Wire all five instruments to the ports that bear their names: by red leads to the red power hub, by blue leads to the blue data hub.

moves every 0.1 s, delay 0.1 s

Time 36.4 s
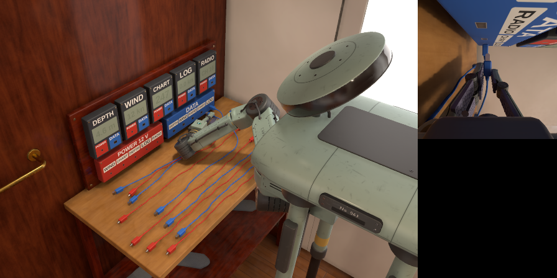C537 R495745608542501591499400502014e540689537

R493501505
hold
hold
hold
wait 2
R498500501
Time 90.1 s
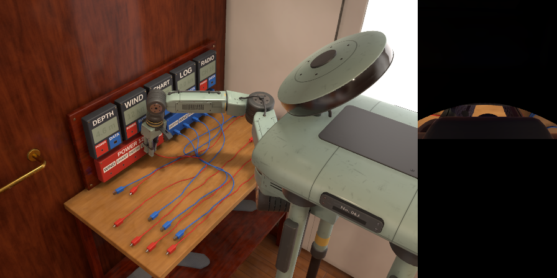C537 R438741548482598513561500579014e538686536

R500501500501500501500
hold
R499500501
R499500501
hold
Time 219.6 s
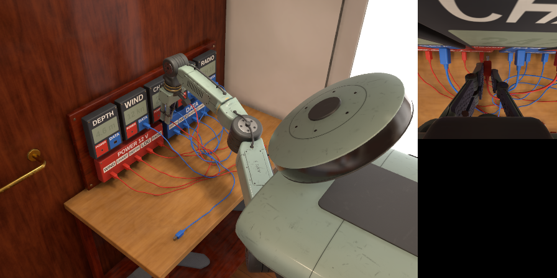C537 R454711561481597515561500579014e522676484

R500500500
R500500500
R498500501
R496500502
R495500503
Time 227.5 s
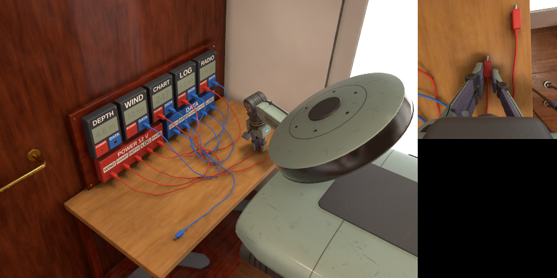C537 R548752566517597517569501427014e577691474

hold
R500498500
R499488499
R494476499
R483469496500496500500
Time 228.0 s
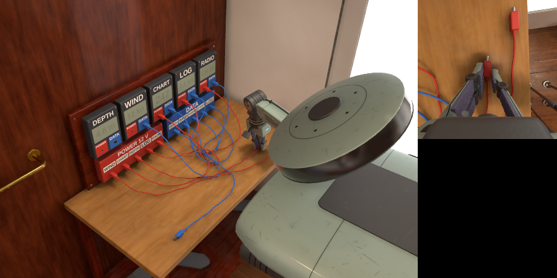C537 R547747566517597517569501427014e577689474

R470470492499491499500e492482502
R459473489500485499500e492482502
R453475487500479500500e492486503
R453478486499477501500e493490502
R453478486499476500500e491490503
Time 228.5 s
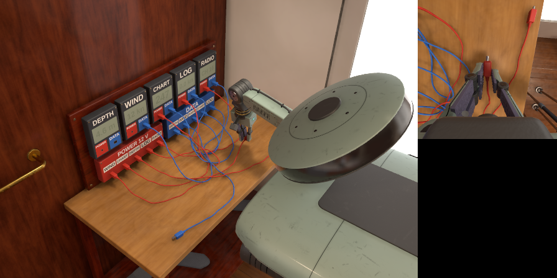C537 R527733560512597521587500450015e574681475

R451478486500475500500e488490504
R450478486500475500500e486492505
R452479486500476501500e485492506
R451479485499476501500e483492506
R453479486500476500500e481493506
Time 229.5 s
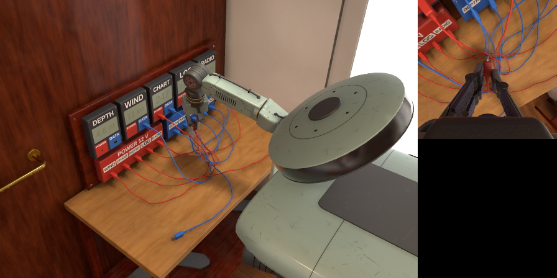C537 R475710545492597523593499538014e553673481

R451481485500475501500e468494505
R450483485500476500500e465496504
R449491483500476500500e464499504
R452501484500479500500e468503503
R457512485500485501500e473507503
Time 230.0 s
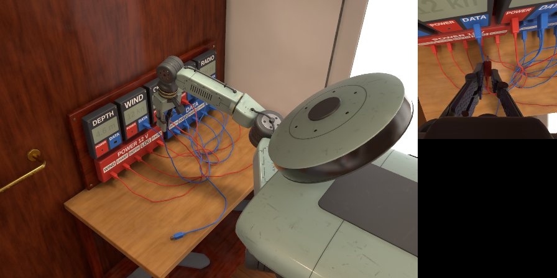C537 R449703536483597516568500574014e534671483

R465518488500491501500
R472517492
R476513497
R482508502500500500500
R488503504
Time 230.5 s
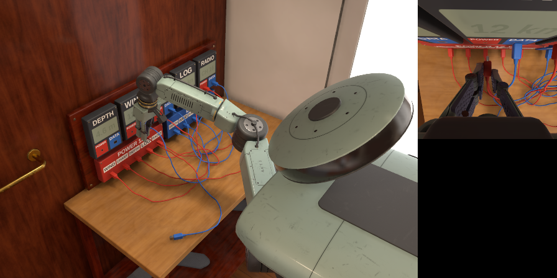C537 R434711533481597514561500579014e523675484

R494500503
hold
hold
hold
R499500501
R497500502
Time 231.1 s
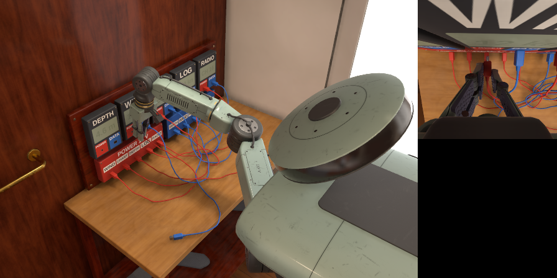C537 R433711534481597515561500579014e521675484

R495500503501500500500
R496500504
R496500503
R496500503
R496500503
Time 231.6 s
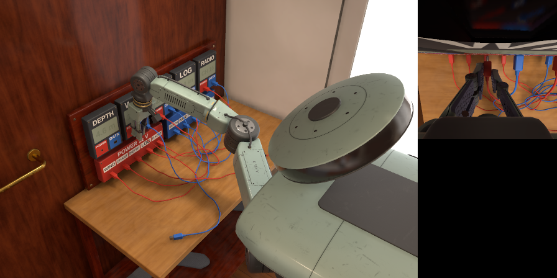C537 R430711535481597515561500579014e518676483

R497499504
R497500503
R496500504
R495500505
R494500505
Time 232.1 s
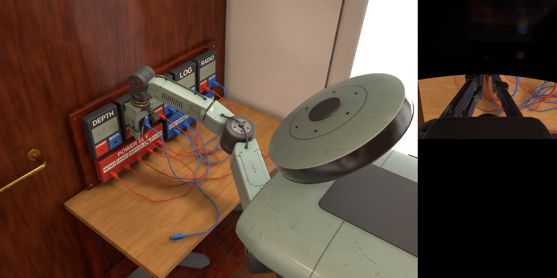C537 R429711536481597514561500579014e515676483

R494500505
R495500505
R493500506
R492500508
R499501501501500501500
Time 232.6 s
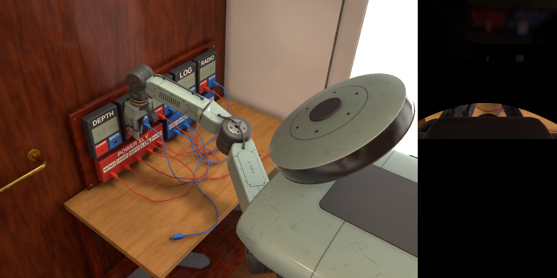C537 R428711537483598514562500579014e512676482

hold
hold
hold
hold
hold
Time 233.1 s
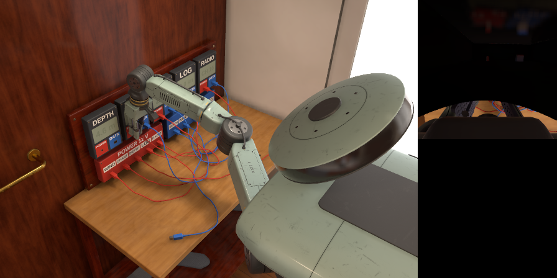C537 R428711537482597514561500579014e514676483

R500500500500500500500
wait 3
R500501500500500500510
R500501500500500500506
hold
hold
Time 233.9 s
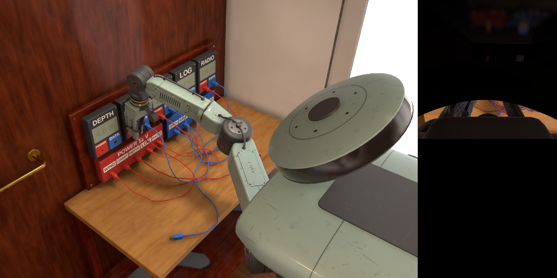C537 R428711537482597514561500579020e514676483

R500498500
R503489498501500501500
R507480495
R519483485
R531492475500498500500e545496504
R538501467500493500500e556501504
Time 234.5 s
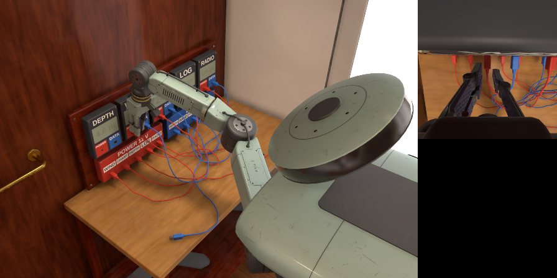C537 R434705532481597516561499579020e525674484

R539504462499488500500e556505501
R535510457499485500500e551510499
R530516455499484499500e544514498
R524520452498483499500e537516497
R521522451498483499500e532518497
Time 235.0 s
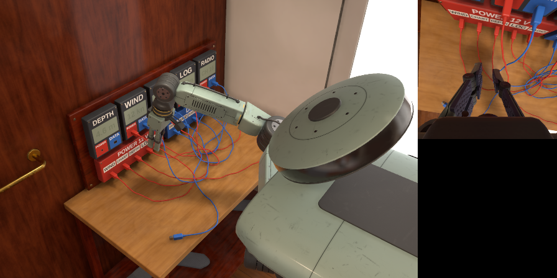C537 R452710511478597512541499591020e551679483

R518524452499484499500e528518496
R517524451499483500500e525519496
R517525450499483500500e523519495
R517524451499483499500
R517525451498483499500
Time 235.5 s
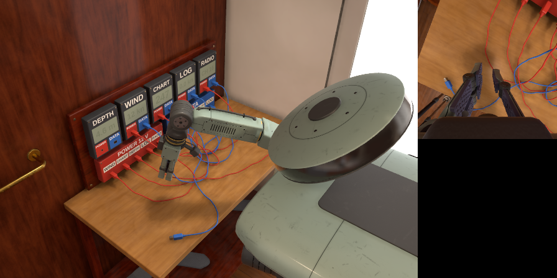C537 R461722486476597505513498599020e564688481

R517524452498483499500
R517524453499484500500e515517494
R515523456499485500500e514513494
R513521462499489500500e510514496
R511520469499493499500
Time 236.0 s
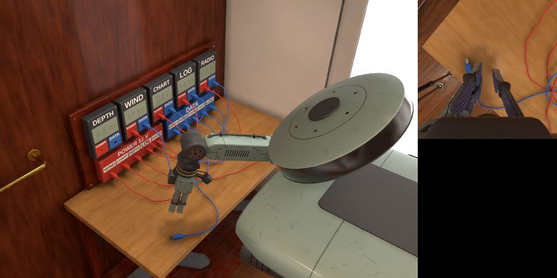C537 R470734462476597497485499599020e572697478

R508518477
R505518484499498500500
R503511492
hold
hold
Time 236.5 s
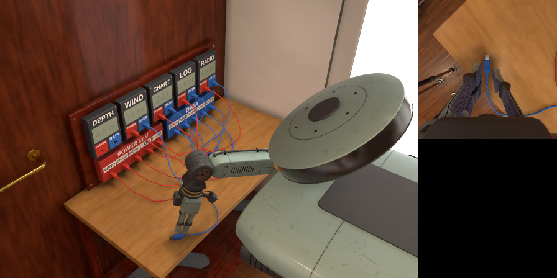C537 R473742453476597496480500598020e574702477

hold
R499508501
R499517501
R500520501500499500500
R500518500e502506498
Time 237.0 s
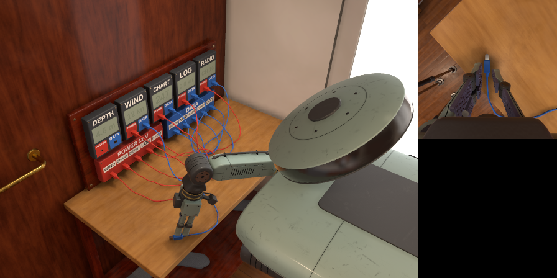C537 R473746453476597495480500598020e574705476

R500514499
R500510500
R500505500
R500502500
hold
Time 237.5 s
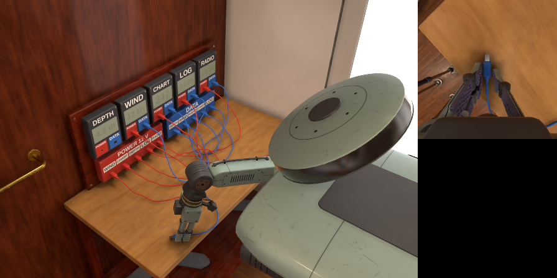C537 R473752453476597495479500598020e574706476

hold
R500502500500500500480
hold
hold
hold
hold
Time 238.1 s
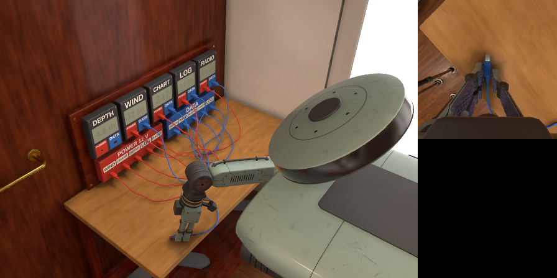C537 R473752452476597495479500598015e574706476

hold
hold
hold
R498496503
R496485505
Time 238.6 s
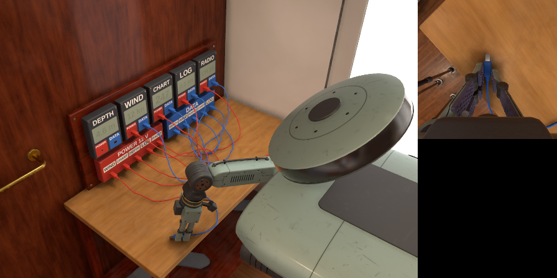C537 R473751453476597495479500598014e574706476

R489478512501505500500
R479481522502513500500
R471488529507519500500
R471493530513522500500e466471514
R472494530519522499500
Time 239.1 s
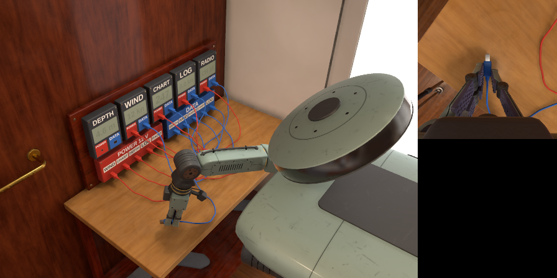C537 R462743464477597510503491600014e562696482

R472494531524521497500
R473494530526517495500
R473491531527515494500
R474488529527513492500e432467497
R474486529528512490500e430470492
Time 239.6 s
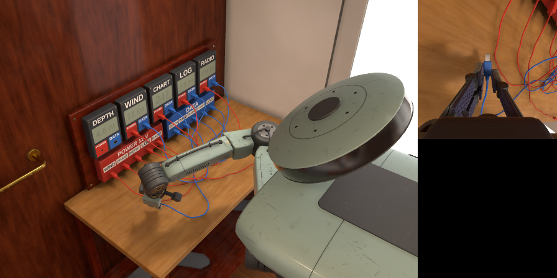C537 R447739480496583556529448580014e531679485

R475483528528511488500e431476487
R476480527527510487500e434480482
R477478525526509486500e438475474
R478475525527508485500e440479470
R478473524527508484500e442481465
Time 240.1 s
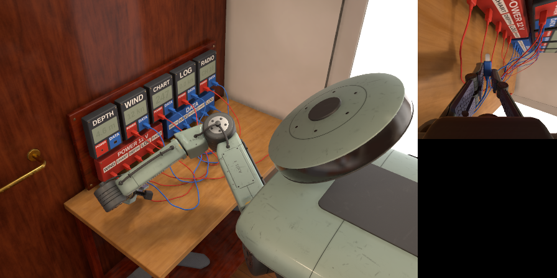C537 R435729494525545586522411540014e497667474

R479473523526508483500e443481459
R479471524524507484500e448486457
R478471525520505486500e458496464
R480479526514503490500e472507479
R483490526507501494500e487515496
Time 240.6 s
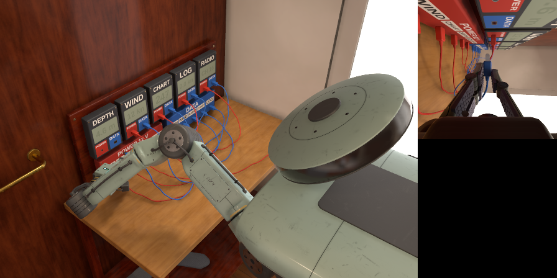C537 R422715508542501591500400501014e473663456

R487498522e495516504
R489501517e497515505
R492501510e498511504
hold
hold
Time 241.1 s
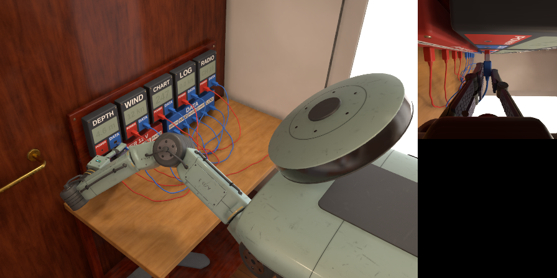C537 R418715514542500591499400500014e471670458

hold
R500500500
R498500502
R497500504
R496501504
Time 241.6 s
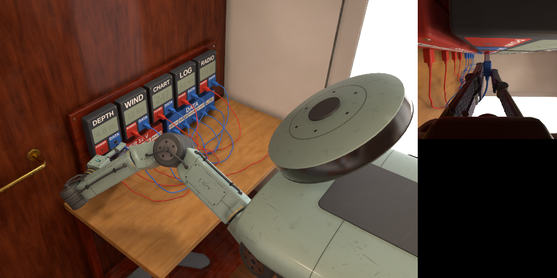C537 R417715515542500591498400500014e471670458

R496501503
R496500502
R497500503
R497500503
R496500503
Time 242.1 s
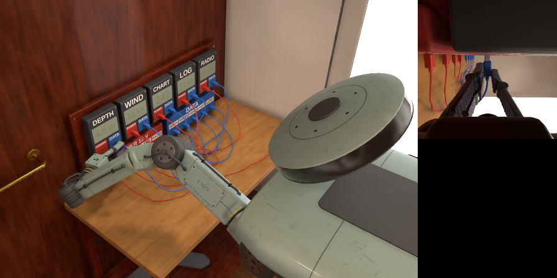C537 R416715517542499591498400500014e469672457

R495500504
R495500504
R495500504e501506503
R495500505e501508505
R494501506e500507503
